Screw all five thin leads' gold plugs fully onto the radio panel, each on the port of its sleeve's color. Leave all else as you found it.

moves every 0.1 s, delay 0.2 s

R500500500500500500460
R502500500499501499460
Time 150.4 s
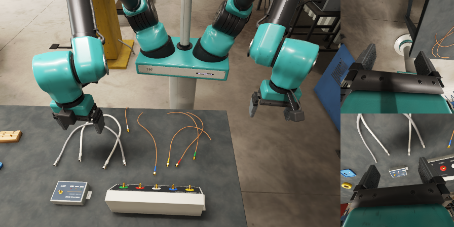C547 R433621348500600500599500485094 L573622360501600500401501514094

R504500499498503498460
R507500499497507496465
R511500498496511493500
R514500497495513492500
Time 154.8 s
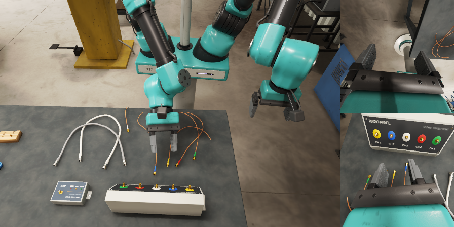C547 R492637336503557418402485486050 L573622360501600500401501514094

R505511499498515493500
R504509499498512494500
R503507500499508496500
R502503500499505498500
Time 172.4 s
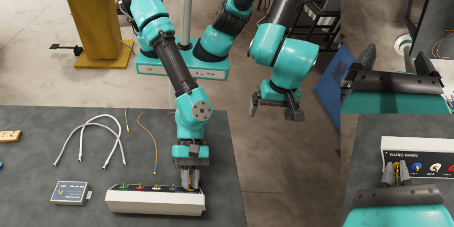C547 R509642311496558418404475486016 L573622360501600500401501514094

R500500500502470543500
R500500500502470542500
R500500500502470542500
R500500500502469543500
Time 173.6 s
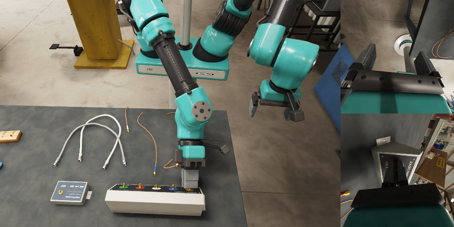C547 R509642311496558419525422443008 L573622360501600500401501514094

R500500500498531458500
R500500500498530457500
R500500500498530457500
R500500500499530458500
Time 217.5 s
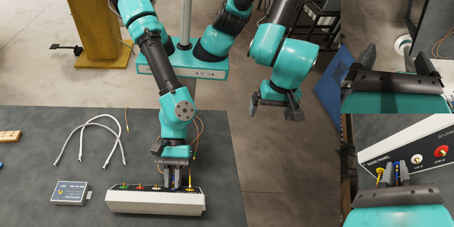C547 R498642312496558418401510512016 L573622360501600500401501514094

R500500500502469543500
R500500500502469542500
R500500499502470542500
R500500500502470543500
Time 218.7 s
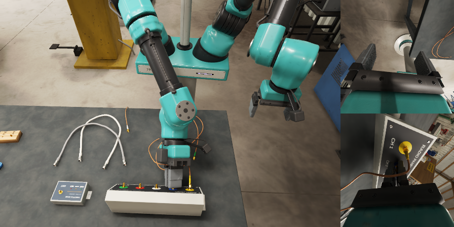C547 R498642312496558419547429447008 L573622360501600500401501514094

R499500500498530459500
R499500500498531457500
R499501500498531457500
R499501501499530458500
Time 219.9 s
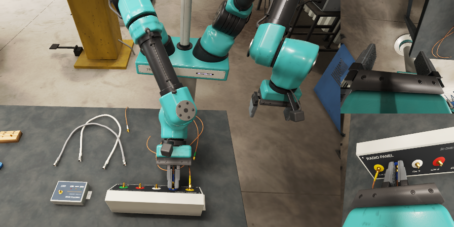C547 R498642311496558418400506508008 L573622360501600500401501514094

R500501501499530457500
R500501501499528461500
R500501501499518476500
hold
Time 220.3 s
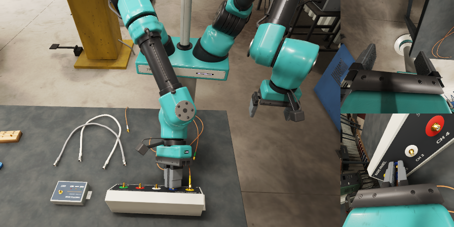C547 R498642312497558418437562547008 L573622360501600500401501514094

hold
R500501501501500500500
hold
hold
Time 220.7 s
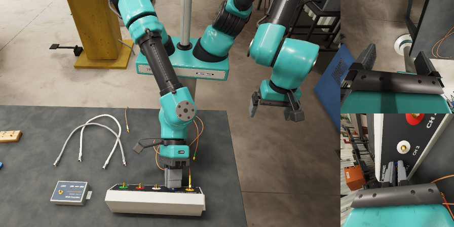C547 R498642312496558418460574554008 L573622360501600500401501514094

R500501501500497504510
R500501501501492511508
R500500501502483524500
R500499500501474536500
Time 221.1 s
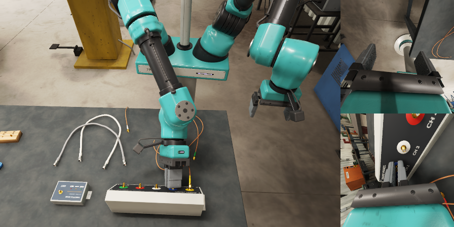C547 R498642312496558418458573554008 L573622360501600500401501514094

R500500500501471541500
R500500500502470543500
R500500500502470542500
R500500499502470542500
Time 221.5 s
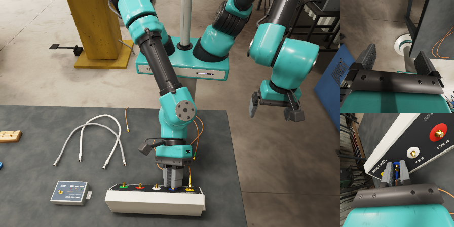C547 R497642312496558418415541533016 L573622360501600500401501514094

R500500500502470543500
R500500500502469543500
R500500500502469542500
R500500500501470542500
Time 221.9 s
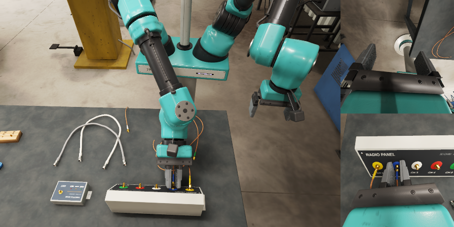C547 R498642312496558419401486495016 L573622360501600500401501514094

R500500500501470542500
R500500500502470542500
R500500500502470542500
R501500500502470542500
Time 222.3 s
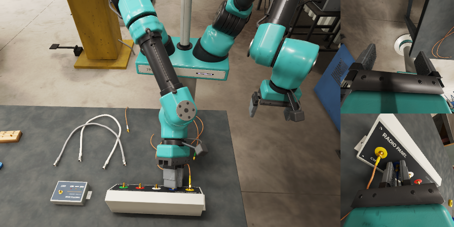C547 R498642312496557418450428452016 L573622360501600500401501514094

R500500500502470542500
R500500500502472539485
hold
R500500500500501499500
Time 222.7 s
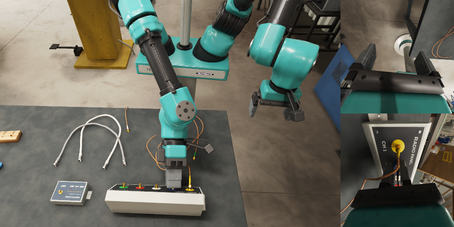C547 R498642312496558418516420442016 L573622360501600500401501514094

R499500500499516478500
R499500500498526464500
R499500500498530458500
R499501500498531457500
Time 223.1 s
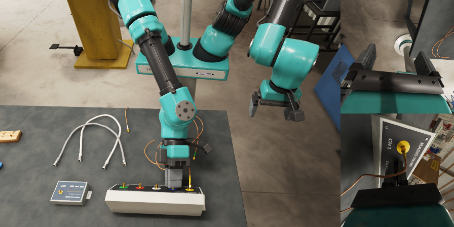C547 R498642312496558419530423444008 L573622360501600500401501514094

R499501500499531457500
R499501500499531457500
R499501501498531457500
R499501501498531457500
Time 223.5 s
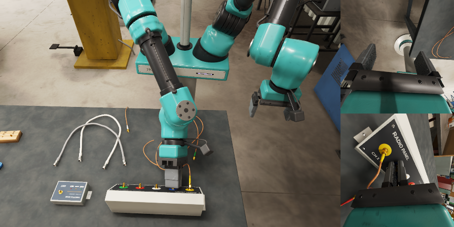C547 R498642312496558418455426450008 L573622360501600500401501514094

R499501501499530457500
R499501501499530458500
R500501501499531457500
R500501501499531456500
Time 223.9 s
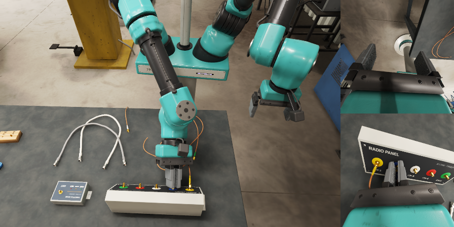C547 R498642312496557418408466480008 L573622360501600500401501514094

R500501501499531457500
R500501501499530458500
R500501501499530457500
R500501501499528461510
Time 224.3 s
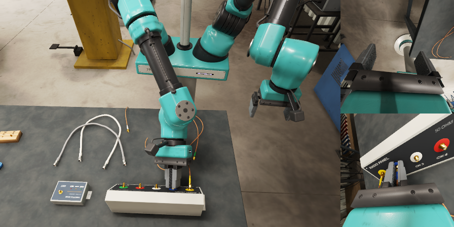C547 R498642311496558418412537530008 L573622360501600500401501514094

R500501501500515479508
R500500500500499501500
R500500500501484522500
R501500500502474536500
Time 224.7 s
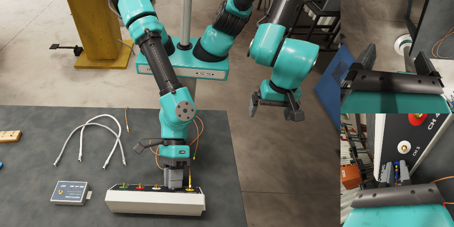C547 R498642312496558419456572554017 L573622360501600500401501514094

R500500500501471542500
R499500500501470542500
R500500500502470542500
R500499500502470542500
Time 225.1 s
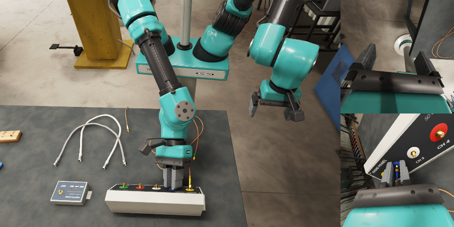C547 R498642312496558418415541533016 L573622360501600500401501514094

R501500500502470542500
R500500500502470543500
R500500500502469543500
R500500500502469542500
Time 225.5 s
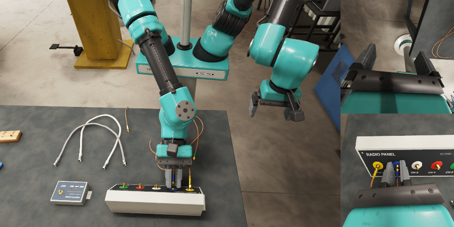C547 R498642312496558419401486495016 L573622360501600500401501514094

R499500500501470542500
R500500500501470542500
R501500500502470542500
R500500500502470542500
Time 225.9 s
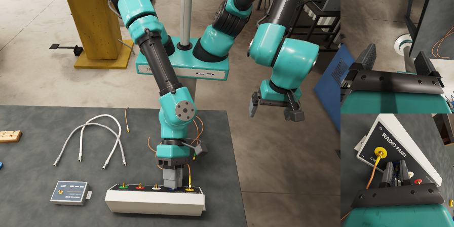C547 R497642312496558418449428452016 L573622360501600500401501514094

R500500500502470543500
R500500500502473539485
R500500500501485521500
R499500500500500499500
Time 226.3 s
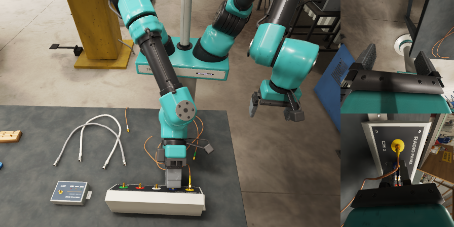C547 R498642312496558418526422443016 L573622360501600500401501514094

R500501500499515478500
R500501500499526464500
R499501500499530458500
R499501500498531457500
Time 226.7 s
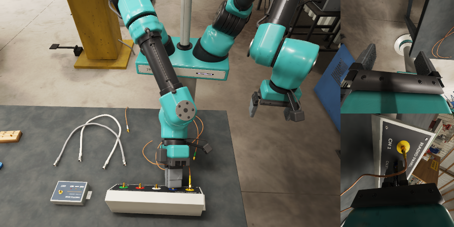C547 R498642312497558418531423444008 L573622360501600500401501514094

R499501500498531457500
R499501500499531457500
R499501500499531457500
R499501500498531458500
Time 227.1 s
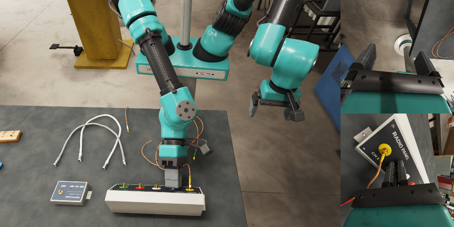C547 R498642312497557418454426450008 L573622360501600500401501514094

R499501501498530458500
R500501501499530457500
R500501501499530457500
R500501501499531457500
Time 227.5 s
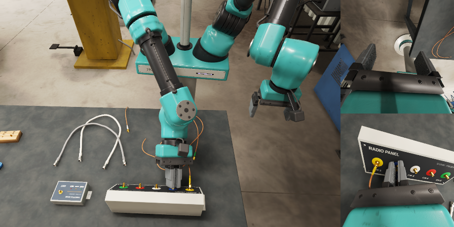C547 R498642312496557418405474486008 L573622360501600500401501514094

R500501501499531457500
R500501501499531457500
R500501501499530458500
R500501501499528461500
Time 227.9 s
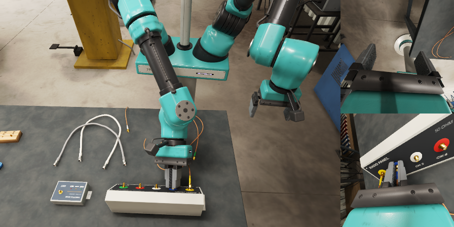C547 R498642312496558418412537530008 L573622360501600500401501514094

R500501501499517475500
R500501501500506491500
hold
hold
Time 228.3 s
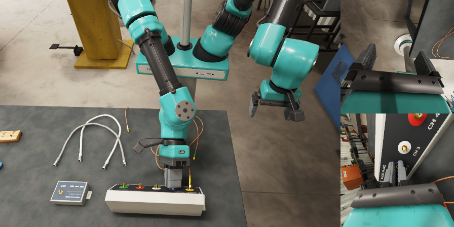C547 R498642312496558418459574554008 L573622360501600500401501514094

R500501500500497504510
R500501500501492510508
R500500500501483524500
R500499500501474536500
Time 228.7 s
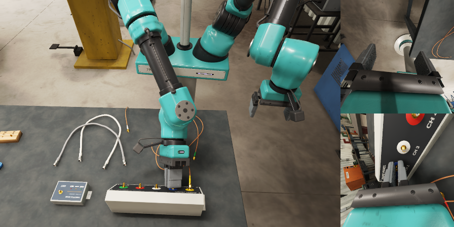C547 R497642312496558418458573554013 L573622360501600500401501514094

R501500500502470542500
R500500500502470542500
R500500500502470542500
R500500500501470543500
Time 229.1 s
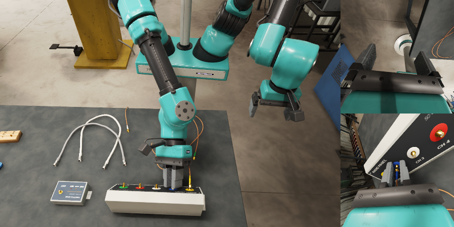C547 R498642312496558419415541533016 L573622360501600500401501514094

R500500500501470543500
R500500500502470542500
R500499500502470542500
R500500500502469543500
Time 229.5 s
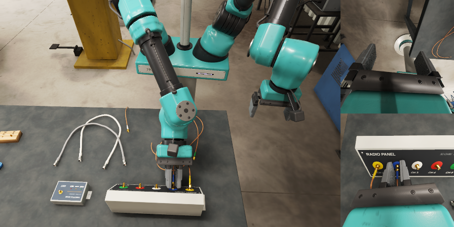C547 R498642312496558418401486495016 L573622360501600500401501514094

R500500500502470542500
R500500500502470542500
R500500500502469543500
R500500500502469542500
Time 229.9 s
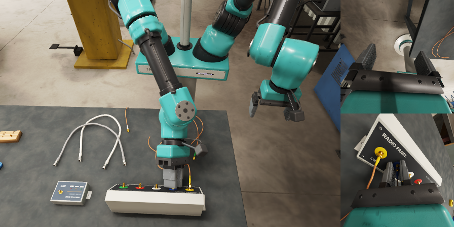C547 R498642312496558419449429452016 L573622360501600500401501514094

R500500500501470542500
R500500500501473539485
hold
R500500500500501498500
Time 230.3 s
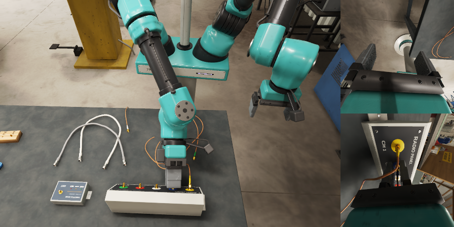C547 R498642312496558418526422444016 L573622360501600500401501514094

R500500500499515478500
R500500500499525464500
R500500500499530458500
R499501500499531457500
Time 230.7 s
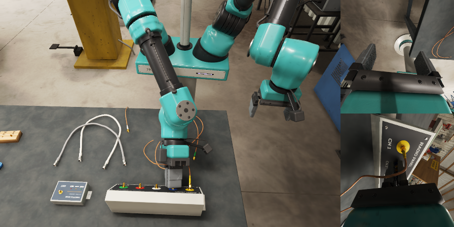C547 R498642312496557418531423444008 L573622360501600500401501514094

R499501500498530458500
R500501500498530458500
R500501501499531457500
R500501501499530457500
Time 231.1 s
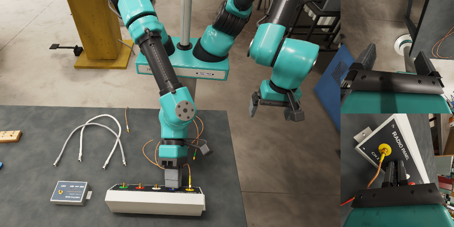C547 R498642312496558418454426450008 L573622360501600500401501514094

R500501501498530458500
R500501501499530458500
R500501501499530457500
R500501501499530458500
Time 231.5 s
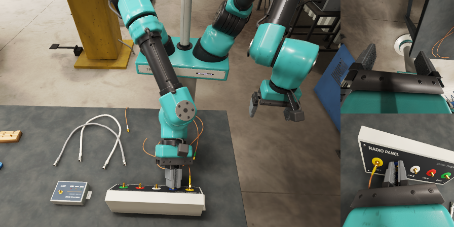C547 R498642312496557418405474486008 L573622360501600500401501514094

R500501501499530458500
R500501501499530457500
R500501501499530458500
R500501501499528461510
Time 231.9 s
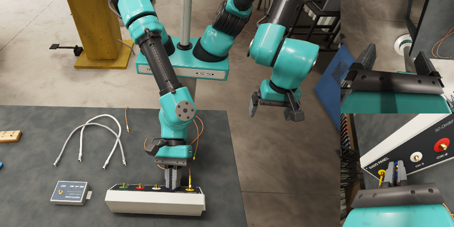C547 R498642312496558418412537530008 L573622360501600500401501514094

R500501501499515479508
R500500500500499501500
R500499500501484522500
R500500500502475536500
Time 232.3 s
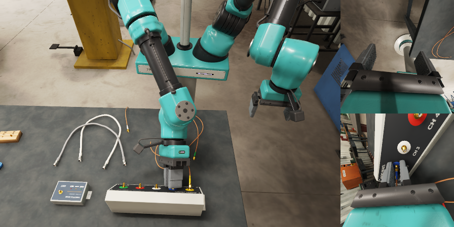C547 R498642312496558418457573553016 L573622360501600500401501514094

R500500500502471542500
R500500500502469543500
R500500500502469543500
R500500500501470542500
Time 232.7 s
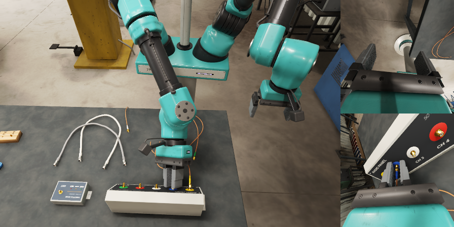C547 R498642312496558419415541534016 L573622360501600500401501514094

R500500500501470542500
R500500500502470542500
R500500500502470542500
R500500500502469543500
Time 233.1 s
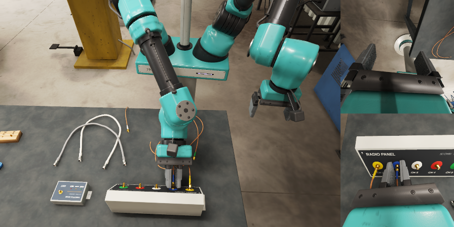C547 R498642312496558418403478489016 L573622360501600500401501514094

R500500500502470543500
R500500500502470542500
R500500500502470542500
R500500499501470542500
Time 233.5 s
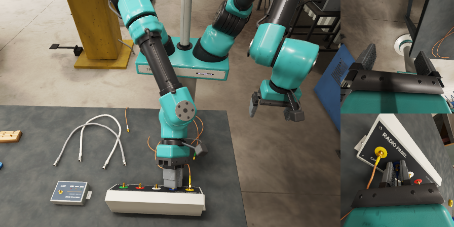C547 R497642312496558419449428452016 L573622360501600500401501514094

R501500500502469542500
R500500500502472539485
hold
R500500500500501498500
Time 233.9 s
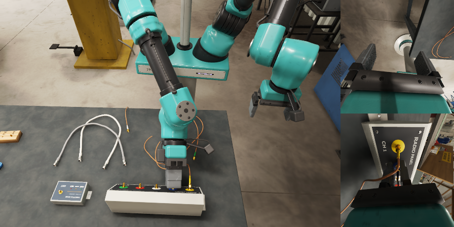C547 R498643312497558419526422443016 L573622360501600500401501514094

R500500501499516478500
R500500501499526464500
R500500501499530458500
R500500501498531457500
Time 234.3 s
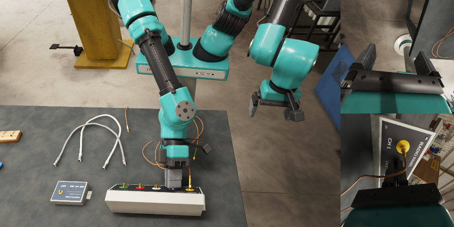C547 R498642312496558418530423444008 L573622360501600500401501514094

R500500501498531457500
R500500501498530457500
R500500501498531457500
R500500501499531457500
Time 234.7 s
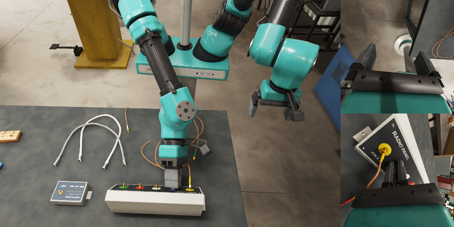C547 R498642312496558418455426450008 L573622360501600500401501514094

R500500501499530457500
R500500501498530457500
R500500501498531457500
R500500501499531457500
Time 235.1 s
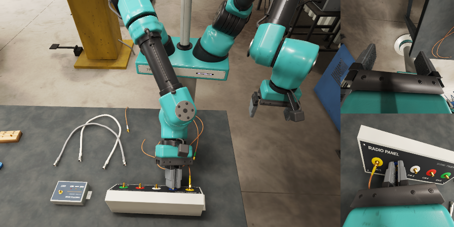C547 R498642312496558419405473485008 L573622360501600500401501514094

R500500501499531457500
R500500501498531457500
R500500501498531456500
R500500501499528459500
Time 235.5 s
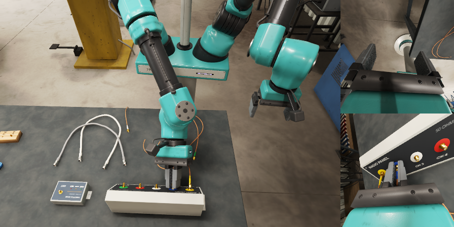C547 R498642312496558419411536530008 L573622360501600500401501514094

R500500501500518475500
R500500501500507491500
hold
hold
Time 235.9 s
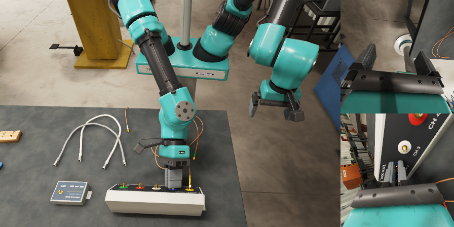C547 R498642311497558419456572553008 L573622360501600500401501514094

R500500501501497504510
R500500501501492510508
R499500501501483523500
R499500500501475536500
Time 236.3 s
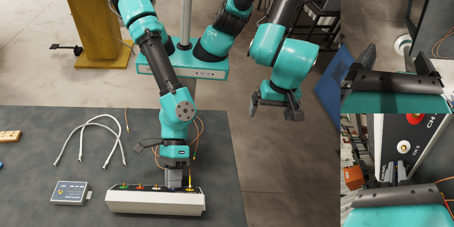C547 R498642312496558419458573554009 L573622360501600500401501514094

R500500500501471541500
R501500500502470542500
R500500500502470543500
R500500500502470543500
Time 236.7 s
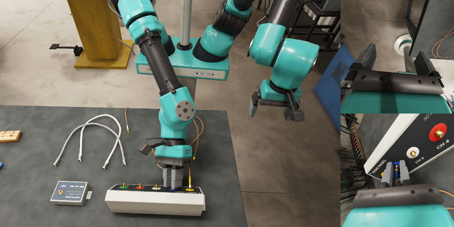C547 R498642312496558418415541533016 L573622360501600500401501514094

R500500500502469543500
R500500499502469542500
R500500500502470542500
R500500500501470542500
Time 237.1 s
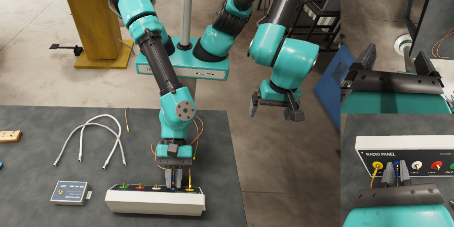C547 R498642312496558419403478489016 L573622360501600500401501514094

R500500500501470542500
R500500500502470542500
R500500500502470542500
R500500500502469543500
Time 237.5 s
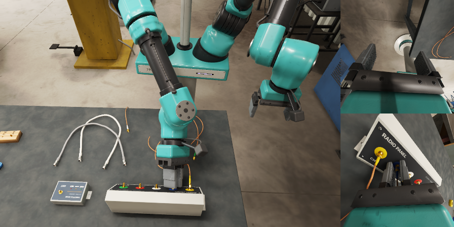C547 R498642312496558418441433455016 L573622360501600500401501514094

R500500500502470543500
R500500500502472539485
hold
R500500500500501499500
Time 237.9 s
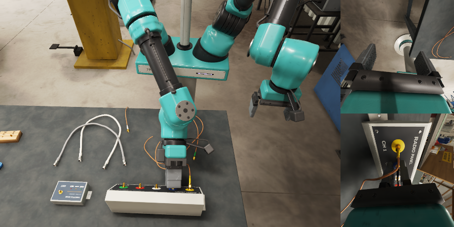C547 R498642312496558418526422443016 L573622360501600500401501514094

R500500500499516478500
R500500500498526464500
R499500500498530459500
R499500500498530457500
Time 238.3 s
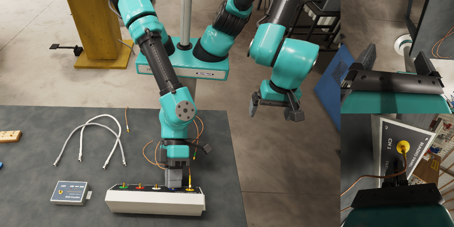C547 R498642312496558419530423444008 L573622360501600500401501514094

R499501500498530457500
R500501501499530458500
R500501501499530458500
R500501501499530458500
